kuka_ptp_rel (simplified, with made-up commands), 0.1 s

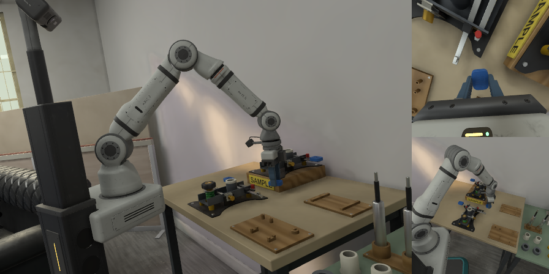R joints 50 40 100 0 40 32, 415 -423 70, 0 0 -100, 99 13 0, 35. Torso joints 544. Base. Camera -601 -961 417, 77 63 -13, 61 -78 -14

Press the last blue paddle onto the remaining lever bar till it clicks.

PTP_REL {A1 0.50, A2 -1.80, A3 2.64, A4 -0.09, A5 -0.49, A6 6.14}
GRIP(1.4)
